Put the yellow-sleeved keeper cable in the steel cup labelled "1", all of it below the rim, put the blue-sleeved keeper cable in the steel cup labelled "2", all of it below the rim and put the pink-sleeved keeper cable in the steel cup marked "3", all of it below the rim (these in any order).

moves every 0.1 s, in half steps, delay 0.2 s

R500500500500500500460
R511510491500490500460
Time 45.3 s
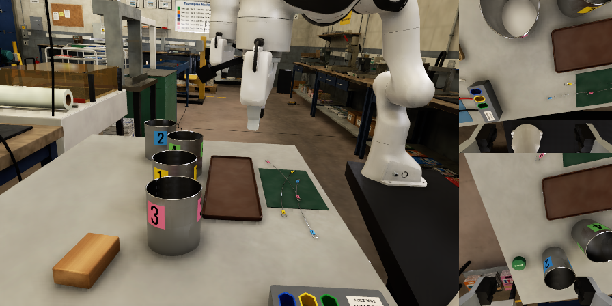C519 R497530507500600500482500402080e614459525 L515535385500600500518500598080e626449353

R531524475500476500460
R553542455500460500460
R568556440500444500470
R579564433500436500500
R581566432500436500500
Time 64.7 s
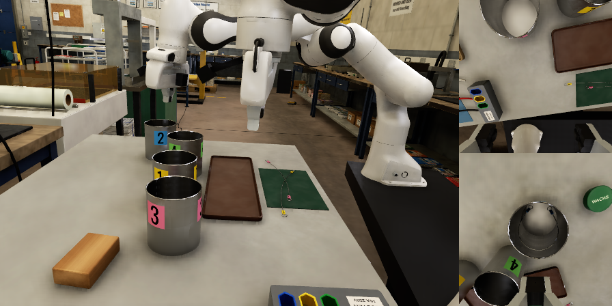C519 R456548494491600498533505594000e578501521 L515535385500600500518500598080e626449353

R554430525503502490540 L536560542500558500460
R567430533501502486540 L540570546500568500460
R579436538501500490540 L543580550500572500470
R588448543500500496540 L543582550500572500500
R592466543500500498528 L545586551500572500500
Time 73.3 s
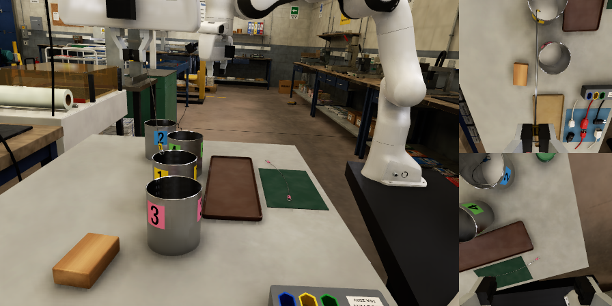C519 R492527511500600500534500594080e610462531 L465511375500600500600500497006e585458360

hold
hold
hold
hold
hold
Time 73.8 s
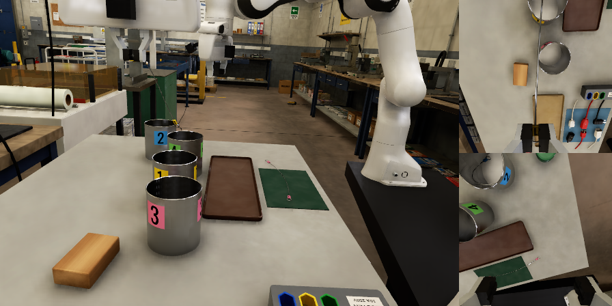C519 R492527511500600500534500594080e610462531 L465511375500600500600500497006e585458360

hold
hold
hold
hold
hold
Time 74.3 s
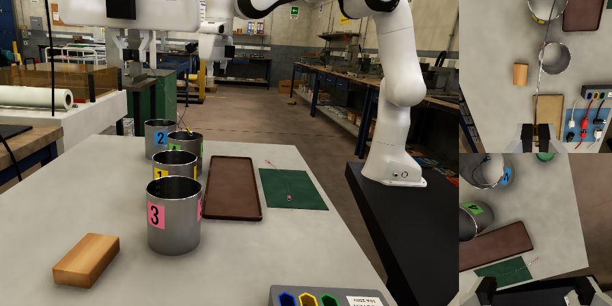C519 R492527511500600500534500594080e610462531 L465511375500600500600500497006e585458360

hold
hold
hold
hold
hold
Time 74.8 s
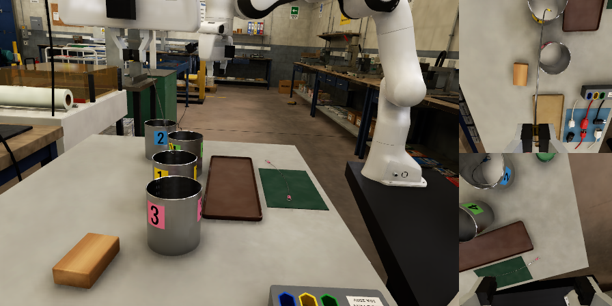C519 R492527511500600500534500594080e610462531 L465511375500600500600500497006e585458360

hold
hold
hold
hold
hold
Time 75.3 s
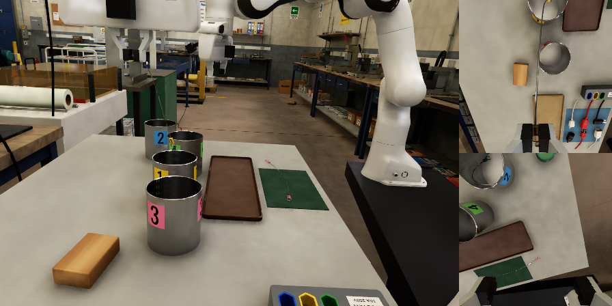C519 R492527511500600500534500594080e610462531 L465511375500600500600500497006e585458360

hold
hold
hold
hold
hold
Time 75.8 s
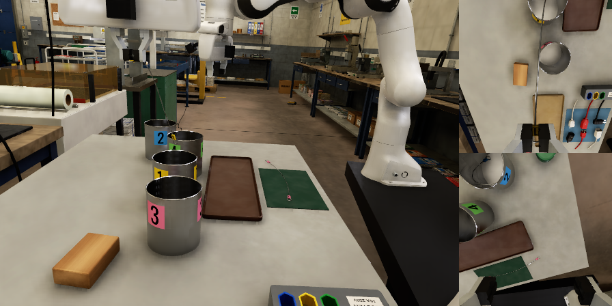C519 R492527511500600500534500594080e610462531 L465511375500600500600500497006e585458360

hold
hold
hold
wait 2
L502528498
L506560497500498500500
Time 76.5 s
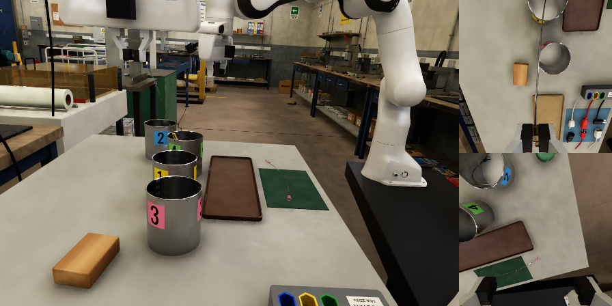C519 R492527511500600500534500594080e610462531 L465511375500600500600500497006e585458360

L512594497500494500500
L520612500500490500500
L528620505500486500500
L533616507500482500500
L539598516500474502500
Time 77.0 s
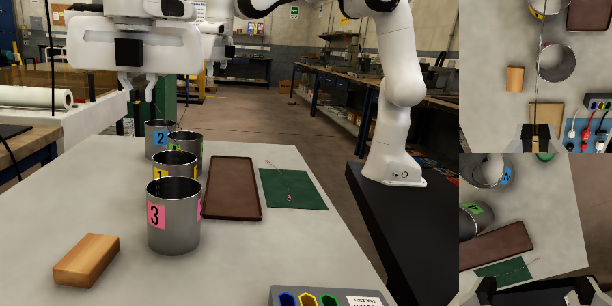C519 R492527511500600500534500594080e610462531 L469533375501600500600499503006e585458360

L540578526500468502500
L528552545500464500500
L512532559500462500500
L495522568500456500500
L481518566500452500500
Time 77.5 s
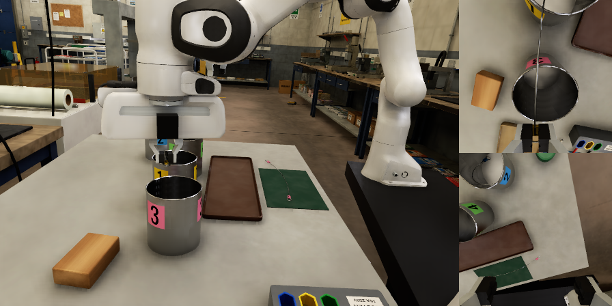C519 R492527511500600500534500594080e610462531 L477555383500600500595500533006e586458363

L476516558502448498500
L481514546502444500500
L498512536500442502500
L515512536500440500500
L524510543500436500500
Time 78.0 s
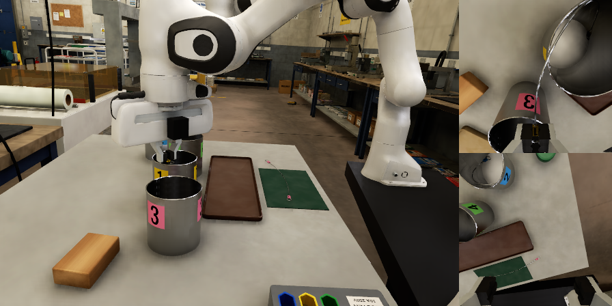C519 R492527511500600500534500594080e610462531 L473560398500600500566500575006e580462369

L527510551500432500500
L523510556500436500500
R500500500 L513512552500440500500
L506522543500444500500
L500530536500450500500e491516531
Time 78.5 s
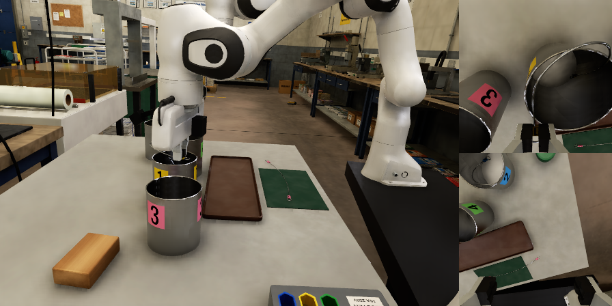C519 R492527511500600500534500594080e610462531 L479562411500600500510500600006e582463374

L497536530500458500500
L496540524500464500500
L494538516500472500500
L497532512500480500510
L497518506502490500506
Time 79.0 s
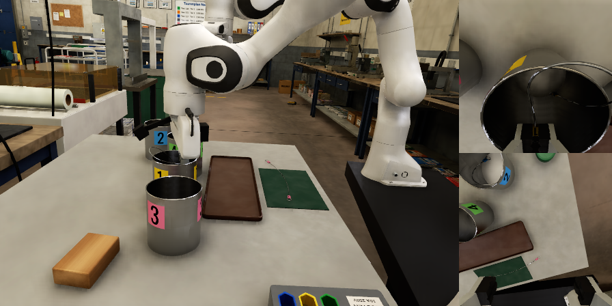C519 R492527511500600500534500594080e610462531 L479571419500600500469500595006e579467380

hold
hold
hold
hold
hold
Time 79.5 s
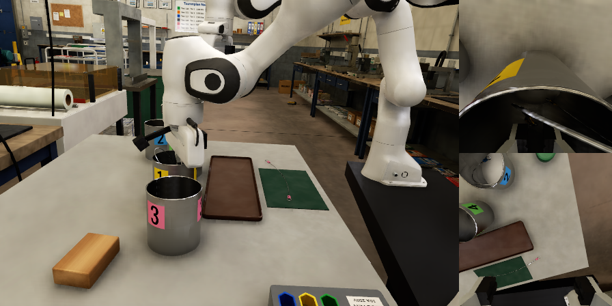C519 R492527511500600500534500594080e610462531 L479575421500600501460500592016e577469382

hold
hold
hold
hold
L500500500500500500488
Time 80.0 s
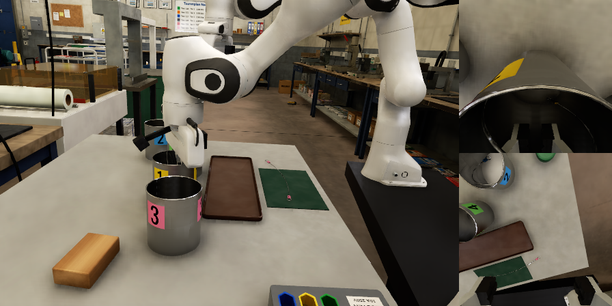C519 R492527511500600500534500594080e610462531 L479575421500600501460500592012e577469382

hold
hold
hold
hold
hold
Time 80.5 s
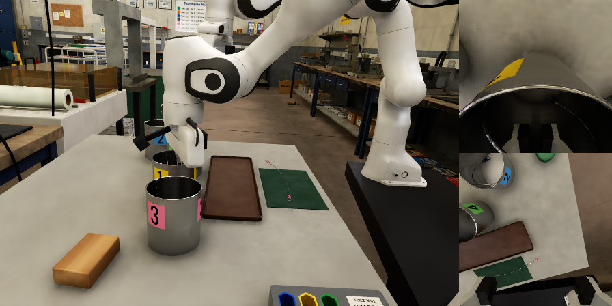C519 R492527511500600500534500594080e610462531 L479575421500600501460500592000e577469382

L500492500
L500470502
L500446502
L500430502
L494426497498502500500
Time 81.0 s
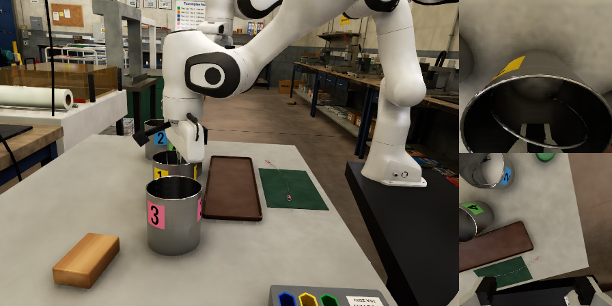C519 R492527511500600500534500594080e610462531 L479569421500600501460499592000e579467381

L481424492498510500500
L469434487500516500500
L465458485500518500500
L471480487500516498500
hold
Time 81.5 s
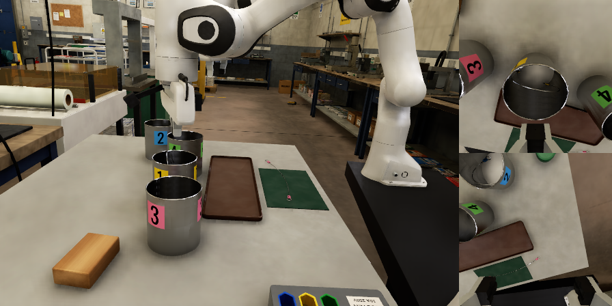C519 R493527511500600500534500594080e610462531 L473551419500600500470500595000e580464377

L496498498
hold
hold
L503522510500510502500
L504542519500520502500
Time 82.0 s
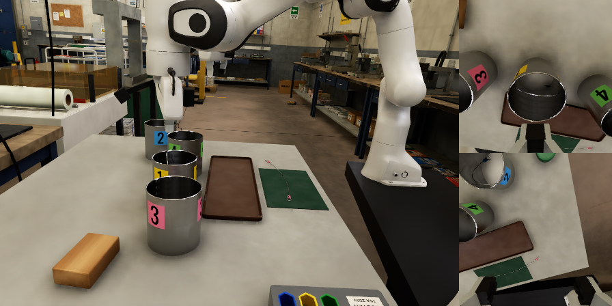C519 R492527511500600500534500594080e610462531 L471550418500600500473500596000e579465377

L504552519498520500500
L497544510500514500500
L489534505
L482530498500502500500
L481522490
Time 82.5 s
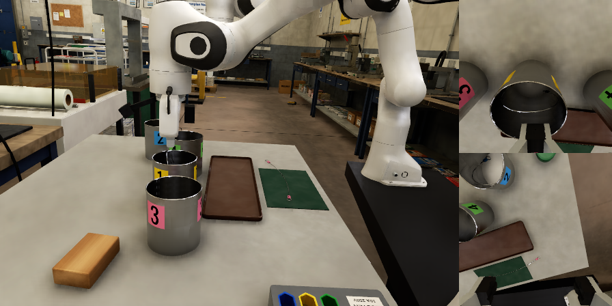C519 R492527511500600500534500594080e610462531 L471560421500600500487500599000e577468380

L483516484
L485516484
L489522489
L494526495
L502526500
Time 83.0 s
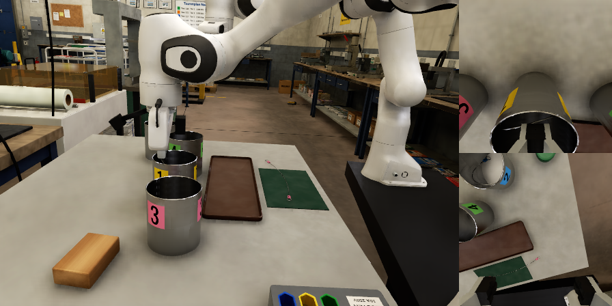C519 R492527511500600500534500594080e610462531 L467566419500600500488500599000e572472381

L508528501
L508526499
L510522497
L509516495
L502504500
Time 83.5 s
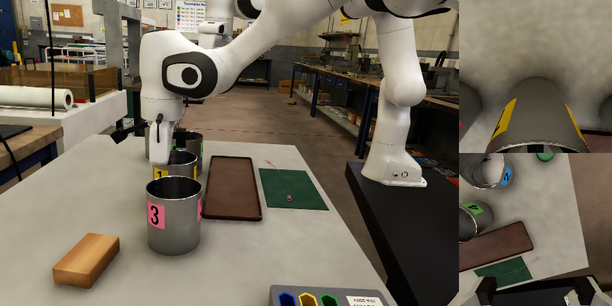C519 R492527511500600500534500594080e610462531 L468574418500600500488500599000e571474382

L491488507
L489480507
L492478501
L500478498
L508476501
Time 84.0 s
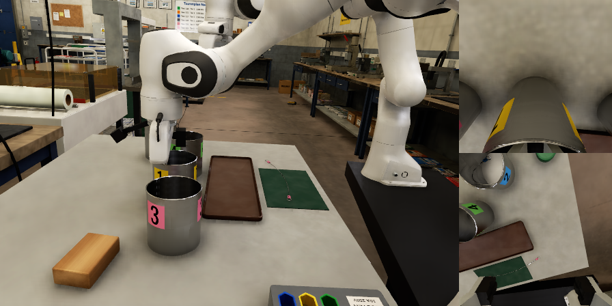C519 R492527511500600500534500594080e610462531 L467571419500600500488500599000e571474382

L514468501
L514454503
L506432503
L498420502
L492430499
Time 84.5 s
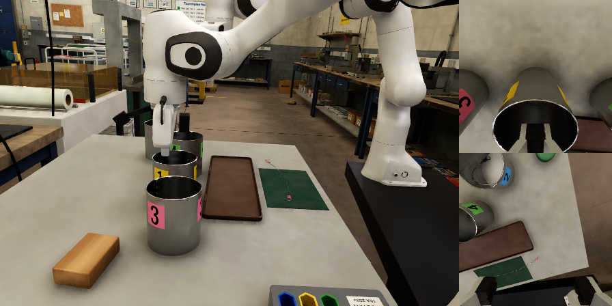C519 R492527511500600500534500594080e610462531 L469562419500600500488500599000e574470380

L494448497
L496476500
L498492500
hold
hold
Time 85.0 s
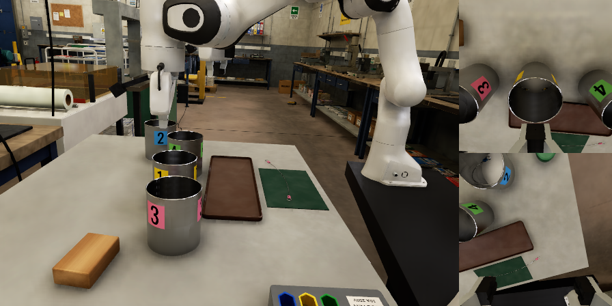C519 R492527511500600500534500594080e610462531 L468548419500600500488500599000e577467377

L528506505500520500522
L557512512500540500500
L583514516500556500500
L595518517500566500500
L603524516500570500500
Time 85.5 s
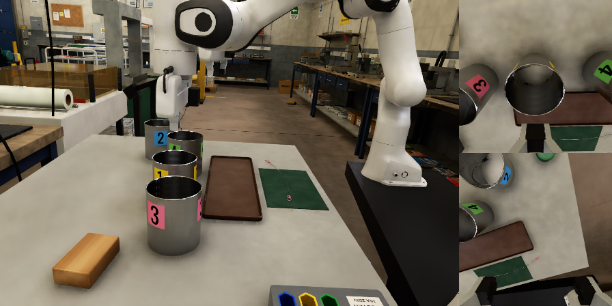C519 R492527511500600500534500594080e610462531 L476550420500600500508500600000e581464376

L603526518500570500500
L603532516500570500500
L601538518500570500500
L603544518500570498500
L603550518498570498500
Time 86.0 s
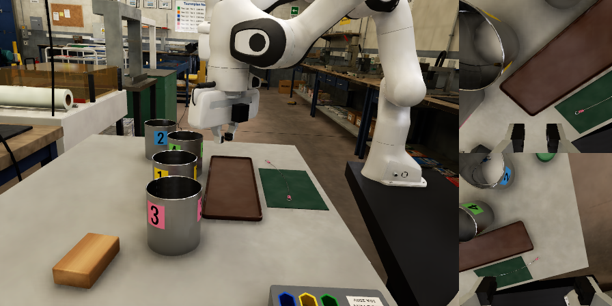C519 R492527511500600500534500594080e610462531 L504557425499600500570501572022e595455369

L601556516500570500500
L599562518500568500500
L593564517500564498500
L585560514500556498500
L563548510500542500500
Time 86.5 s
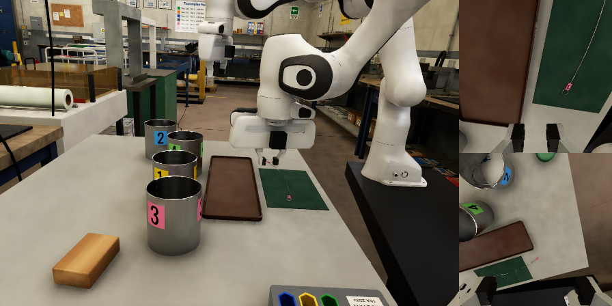C519 R492527511500600500534500594080e610462531 L535574430499600500600501506022e604452367

L542532506500528500500
L520514504500514498500
hold
hold
hold
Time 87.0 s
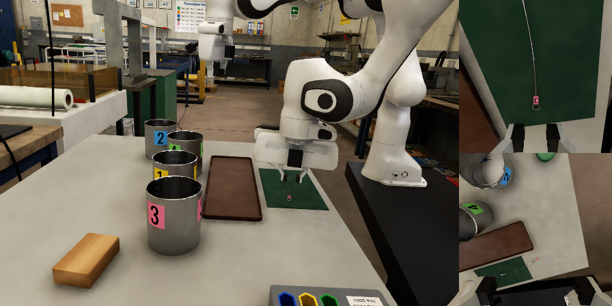C519 R492527511500600500534500594080e610462531 L545582432500600500598500481022e605453369

L500518502500498500496
L502536504
L504542504
L502534504
L500530502
L500524500
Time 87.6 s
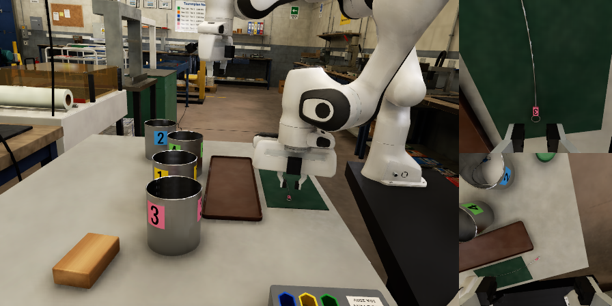C519 R492527511500600500534500594080e610462531 L545589432500600500598500482019e599455374

L500516500
L500508500
hold
hold
L500500500500500500482
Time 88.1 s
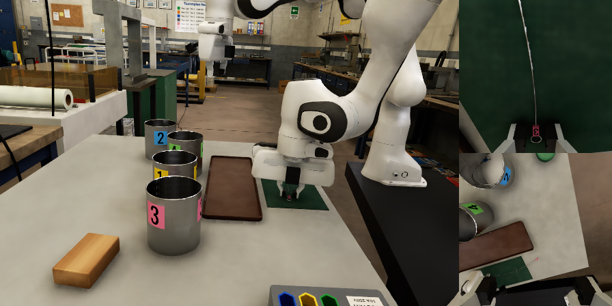C519 R492527511500600500534500594080e610462531 L545593433500600500598500482018e597457377

hold
hold
hold
hold
hold
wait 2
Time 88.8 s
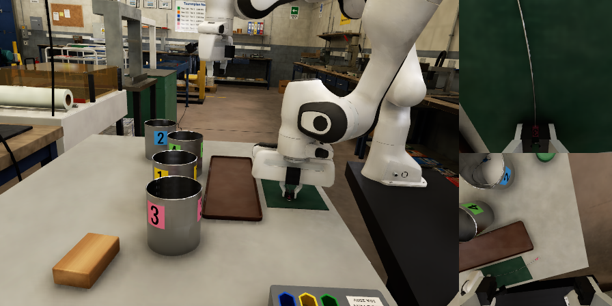C519 R492527511500600500534500594080e610462531 L545593433500600500598500482006e597457377

L500494500
L498486500
L496474498
L494460495
L495442493
L491428491
L487414487
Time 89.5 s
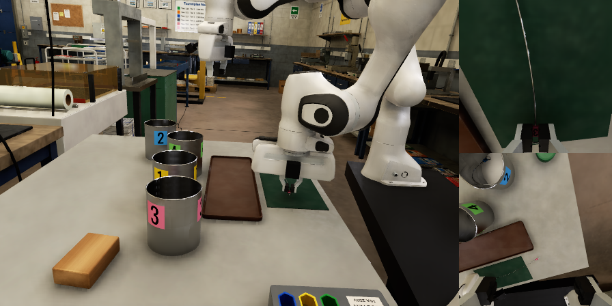C519 R492527511500600500534500594080e610462531 L544586432500600500598500482006e603453371

L482402482
L478390474
L475386465e552492439
L470388457498498500500e544496440
L465392448e539500450
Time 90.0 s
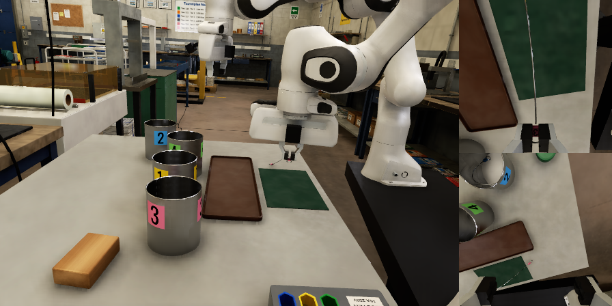C519 R492527511500600500534500594080e610462531 L541563428500600500598500482006e615450359

L462398438498498498500e536502461
L459404430500496498500
L453412423500496500500
L450420417498496500500
L447432410
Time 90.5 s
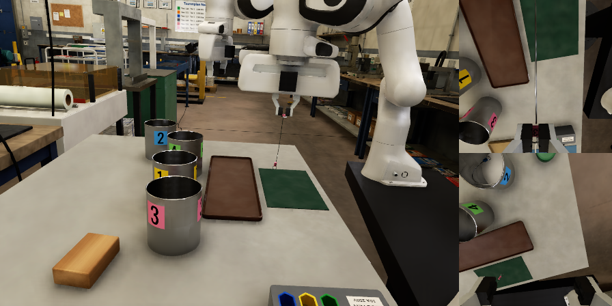C519 R492527511500600500534500594080e610462531 L530532410500600501599500484006e627450344

L445440406498496500500
L443450404
L441460402498496500500
L439474402498496500500
L441480402498496500500
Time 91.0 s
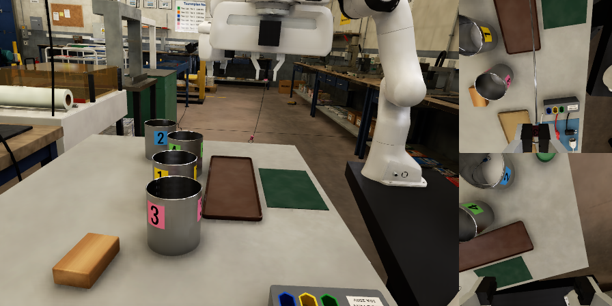C519 R493527511500600500534500594080e610462531 L515515385500600501599500486006e626450343

L441488402498496500500
L441492404500496502500
L443498408500496502500
L446500414
L451502423
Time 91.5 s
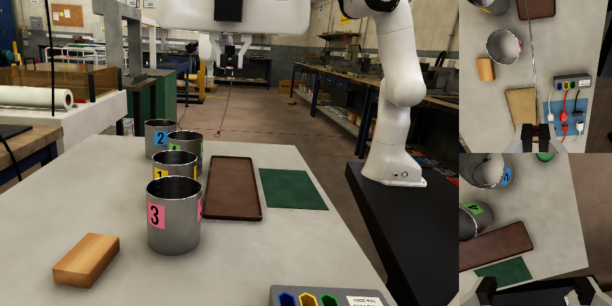C519 R492527511500600500534500594080e610462531 L499510359500600500599500490006e617450345

L457502431498498500500
L465502444498496502500
L472504457
L481502468
L486500479
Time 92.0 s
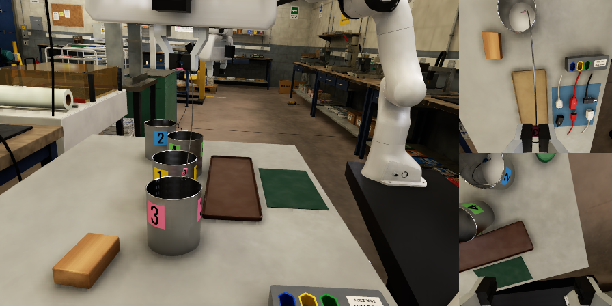C519 R492527511500600500534500594080e610461531 L488511341500600500600500492006e608450348

L493500489
L497500494
hold
hold
hold
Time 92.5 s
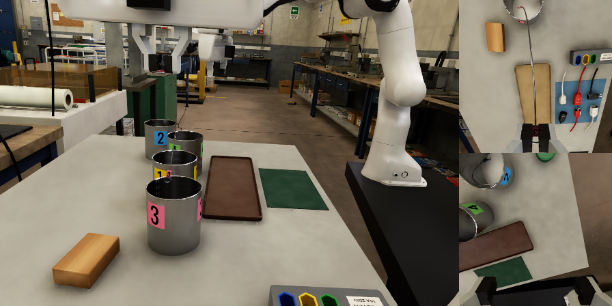C519 R492527511500600500534500594080e610462531 L484511336500600499600500492006e604451349

hold
hold
hold
hold
hold
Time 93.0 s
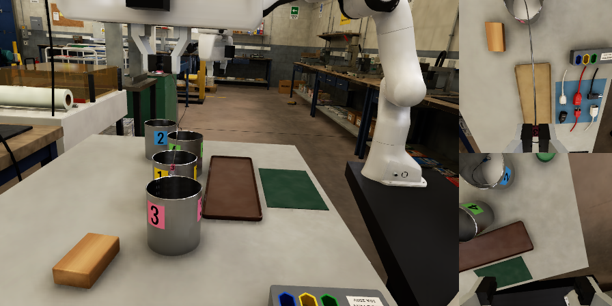C519 R492527511500600500534500594080e610462531 L484511336500600499600500492006e604451349

hold
hold
hold
hold
hold
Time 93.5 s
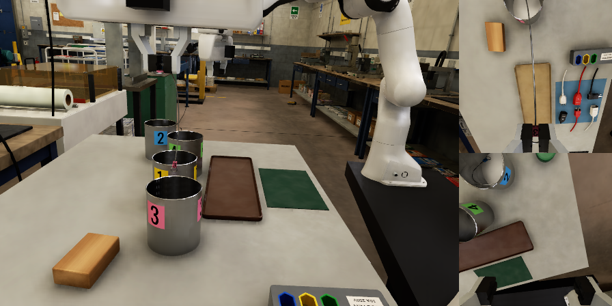C519 R492527511500600500534500594080e610462531 L484511336500600499600500492006e604451349

hold
hold
hold
L494528499
L488562499502502498500
L484596500502504498500
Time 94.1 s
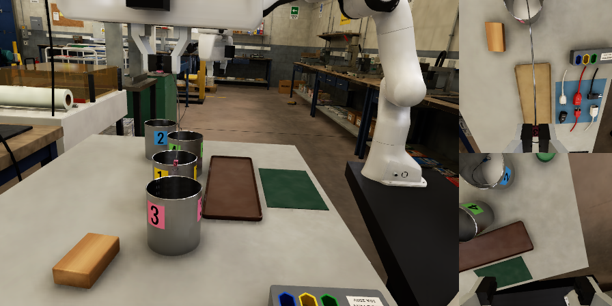C519 R492527511500600500534500594080e610462531 L484511336500600499600500492006e604451349

L480612502500508500500
L475620506500514502500
L471618511500520502500
L468600517500526502500
L465580529500532502500
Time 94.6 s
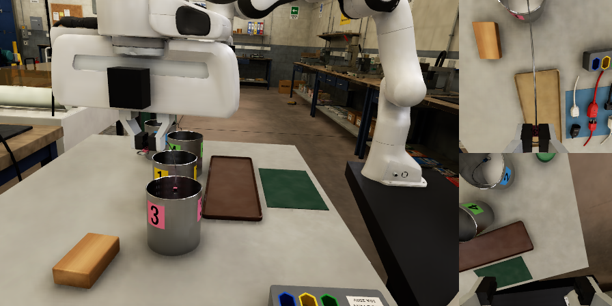C519 R492527511500600500534500594080e610461531 L479536336501600500599499485006e594454353

L478554544500536502500
L498532558500540500500
L516518566500546500500
L524516567500550502500
L529516555500554500500
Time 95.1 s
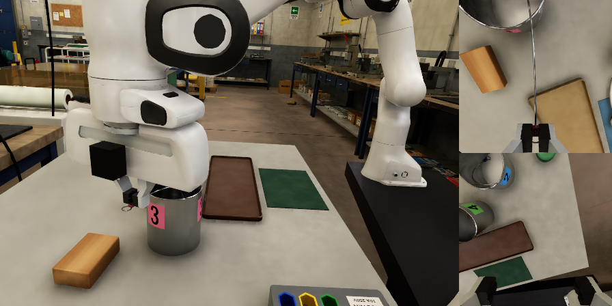C519 R492527511500600500534500594080e610462531 L474556348500600500587500451006e584458359

L524514545500556500500
L504514537502558500500
L489512535502560500500
L480512544500564498500e478512522
L478510556500566500500
